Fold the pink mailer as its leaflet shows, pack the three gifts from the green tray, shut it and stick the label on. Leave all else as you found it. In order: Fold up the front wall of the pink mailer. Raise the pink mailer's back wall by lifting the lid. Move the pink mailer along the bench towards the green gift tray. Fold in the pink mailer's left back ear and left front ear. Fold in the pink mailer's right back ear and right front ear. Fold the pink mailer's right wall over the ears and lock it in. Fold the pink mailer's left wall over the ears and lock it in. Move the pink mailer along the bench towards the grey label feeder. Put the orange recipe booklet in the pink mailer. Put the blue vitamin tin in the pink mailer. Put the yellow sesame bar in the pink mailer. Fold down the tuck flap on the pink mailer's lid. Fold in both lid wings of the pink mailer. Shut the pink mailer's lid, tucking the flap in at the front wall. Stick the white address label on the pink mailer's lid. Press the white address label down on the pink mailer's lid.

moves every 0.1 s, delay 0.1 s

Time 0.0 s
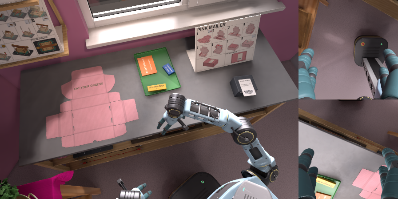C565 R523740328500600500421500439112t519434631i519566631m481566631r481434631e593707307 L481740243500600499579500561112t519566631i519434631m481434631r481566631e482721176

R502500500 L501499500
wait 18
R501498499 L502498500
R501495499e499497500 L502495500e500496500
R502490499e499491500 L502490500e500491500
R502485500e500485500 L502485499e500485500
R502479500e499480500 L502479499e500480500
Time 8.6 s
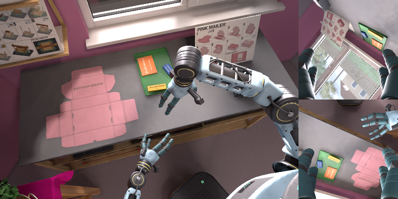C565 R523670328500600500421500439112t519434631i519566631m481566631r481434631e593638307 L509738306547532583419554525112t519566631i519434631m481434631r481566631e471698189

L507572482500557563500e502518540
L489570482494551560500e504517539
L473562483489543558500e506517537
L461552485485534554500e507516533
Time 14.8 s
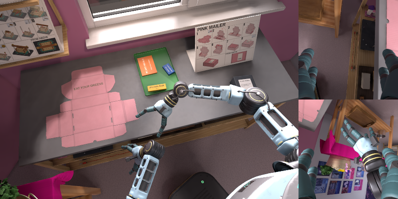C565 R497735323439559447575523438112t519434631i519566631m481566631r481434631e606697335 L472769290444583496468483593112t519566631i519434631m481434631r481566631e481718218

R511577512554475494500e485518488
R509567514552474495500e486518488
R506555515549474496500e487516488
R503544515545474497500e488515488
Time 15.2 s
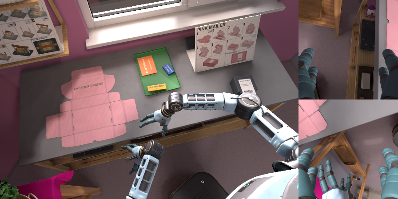C565 R501761328455586476589541482112t519434631i519566631m481566631r481434631e602703332 L472769290444583496468483593112t519566631i519434631m481434631r481566631e481718218

R501533514541475498500e489514489
R499525513538477498500e491512490
R497518510534479498500e492512490
R495512509531482499500e492510491
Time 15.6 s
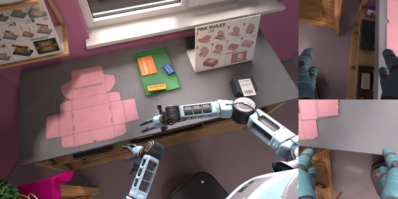C565 R502772333461592505590537525112t519434631i519566631m481566631r481434631e599707329 L472769290444583496468483593112t519566631i519434631m481434631r481566631e481718218

R494508507527484499500e493510491
R494505505523486500500e494509492
R495502504519488500500e496508493
R496501502514491500500e497506495
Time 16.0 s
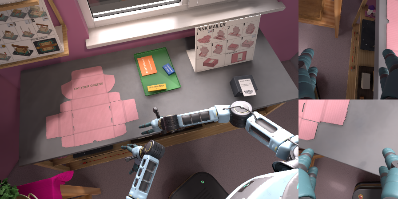C565 R499776336460588525582523552112t519434631i519566631m481566631r481434631e597711326 L471769290444583496468483593112t519566631i519434631m481434631r481566631e481718218

R498500501510494500500e497504496
R499499500506496500500
R500499500
hold
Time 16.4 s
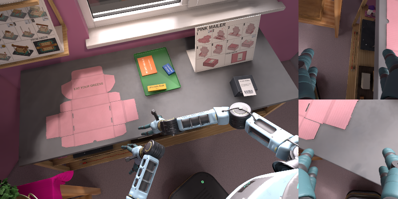C565 R498776336458586531579518559112t519434631i519566631m481566631r481434631e596712325 L472769290444583496468483593112t519566631i519434631m481434631r481566631e481718218

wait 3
R502499500
R503498500
hold
hold
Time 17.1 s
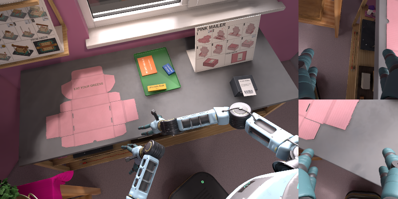C565 R499776336458585531579517559112t519434631i519566631m481566631r481434631e597712325 L472769290444583496468483593112t519566631i519434631m481434631r481566631e481718218

R501499499
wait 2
Rt500503500i500497500m500497500r500504500 L501499499500500501500t500497500i500504500m500504500r500496500
Rt500512500i500488500m500488500r500512500 Lt500488500i500512500m500512500r500488500e499497502
Rt500512500r500512500 Lt500488500i500512500m500512500r500488500
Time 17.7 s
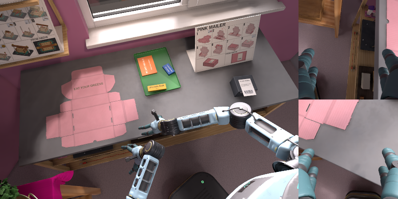C565 R499775336458585531579517559112t519436631i519564631m481564631r481436631e597712325 L472769289444583496469483593112t519564631i519436631m481436631r481564631e481718218

Rt500511500i500489500m500489500r500511500 Lt500489500i500511500m500511500r500489500
Rt500511500i500489500m500489500r500511500 Lt500489500i500511500m500511500r500489500
Rt500511497i500489499m500489499r500511498 Lt500489497i500511498m500511498r500489498
Rt500511492i500489495m500489495r500511494 Lt500489492i500511494m500511494r500489494
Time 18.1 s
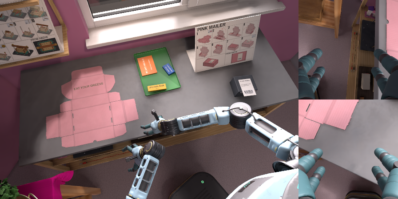C565 R499775336458585531579517559083t519451631i519550632m481550632r481450631e597712325 L472769289444582496469483593083t519549631i519450631m481450631r481550631e480718218

Rt500514485i500489488m500489488r500512487 Lt500486485i500512487m500512487r500488487
Rt500514484i500484482m500484482r500516483 Lt500486487i500515487m500515487r500485487 B501501499
Rt500505500i500491499m500491499r500509499 Lt500493500i500514498m500514498r500486498 B505505496
Rt500499500i500499497m500499497r500500497 Lt500497497i500505494m500505494r500495494 B511512491
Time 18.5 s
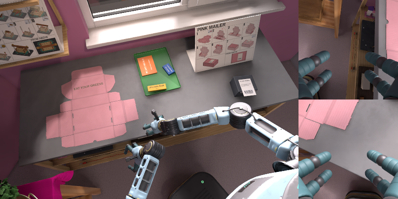C565 R499775336458585531579517559050t519468616i519534619m481534619r481466619e597712325 L471769290443582496469483593050t519532617i519466620m481466620r481534620e480718218

Rt500501499i500499499m500499499r500500499 Lt500498495i500503494m500502494r500497494 B518520485
Rt500512491i500486492m500486492r500514492 L498501500t500499494i500499494m500499494r500501494 B525526479
Rt500519489i500474487m500474487r500526487 Lt500500498i500499498m500499498r500501498 B531532475
Rt500500498i500499496m500499496r500501497 Lt500492496i500511495m500512495r500489495 B536538471
